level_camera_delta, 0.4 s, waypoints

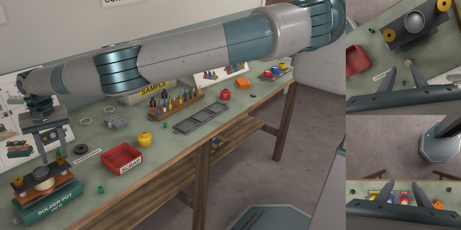R 645 524 1399, 0 100 0, -78 0 -63, 62. L -376 583 711, 1 100 1, -90 1 -44, 50. Base. Camera 651, 0 52 86, 100 0 0

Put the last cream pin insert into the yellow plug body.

R500500500500500500500 L483501490499501501500 B500500500
